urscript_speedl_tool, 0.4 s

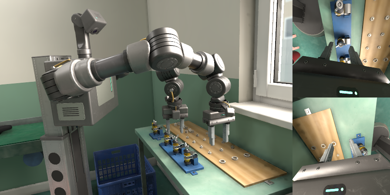R 256 324 728, 0 100 0, -95 0 -30, 51. L 111 335 892, -1 99 13, 100 1 1, 50. Base. Camera 455, -1 19 98, 100 7 0

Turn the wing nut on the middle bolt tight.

speedl(in_tool([0.000, 0.000, 0.000, 0.00, 0.00, 0.00]), a=5) # right
rq_move(138) # right
speedl(in_tool([-0.004, -0.002, 0.007, -0.09, -0.24, 1.35]), a=5) # left
rq_move(138) # left
set_base([0.000, 0.000, 0.000])
